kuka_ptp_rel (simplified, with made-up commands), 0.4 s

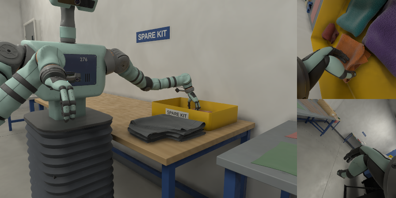R joints 41 34 -25 140 70 -150 115, 450 -169 222, 31 -4 -95, 94 -14 31, 37, tips 13 14 104, 17 64 105, 3 64 105. L joints -21 55 63 57 91 -93 -43, 89 800 49, -27 20 -94, -96 -6 26, 38, tips 13 -14 105, 18 -64 105, 3 -65 105. Torso joints 249. Base. Camera 972 -360 349, -75 65 -16, 66 75 0

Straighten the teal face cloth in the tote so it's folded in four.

R: GRIP(37.1)
L: PTP_REL {A1 -0.54, A2 -0.08, A3 1.90, A4 0.14, A5 2.19, A6 -0.50, A7 -0.86}
L: GRIP(38.6)
